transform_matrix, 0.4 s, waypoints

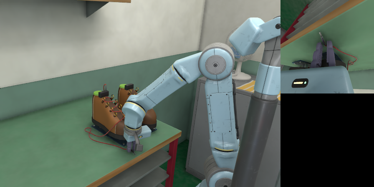R 388 137 14, 15 -4 -99, 27 96 0, 13. Base. Camera -193 708 563, 64 -68 -36, -71 -70 5
matrix: -0.951 0.273 0.146 0.388 0.271 0.962 -0.039 0.137 -0.151 0.003 -0.989 0.014; gripper: 0.013
base: 0.000 0.000 0.000

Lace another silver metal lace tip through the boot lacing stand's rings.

matrix: -0.951 0.273 0.145 0.388 0.270 0.962 -0.040 0.135 -0.151 0.002 -0.989 0.012
